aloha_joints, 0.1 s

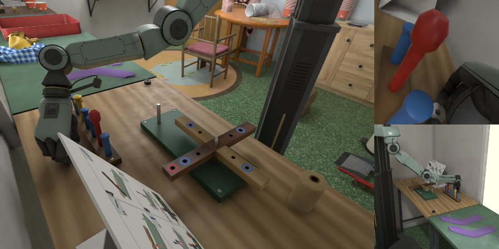R joints -45 41 43 36 -73 -77, 458 548 -2, 0 0 -100, -41 91 0, 14, tips 23 32 128, 23 78 130, 8 53 87, -13 48 77. Torso joints 667. Base. Camera 23 869 448, 23 -77 -59, -94 -32 5
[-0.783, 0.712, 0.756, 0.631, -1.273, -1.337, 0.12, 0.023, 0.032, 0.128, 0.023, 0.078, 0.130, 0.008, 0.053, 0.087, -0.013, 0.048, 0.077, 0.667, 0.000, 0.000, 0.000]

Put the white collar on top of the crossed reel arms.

[-0.785, 0.709, 0.788, 0.625, -1.294, -1.319, 0.00, 0.023, 0.037, 0.127, 0.024, 0.072, 0.128, 0.008, 0.053, 0.083, -0.013, 0.048, 0.074, 0.667, 0.000, 0.000, 0.000]
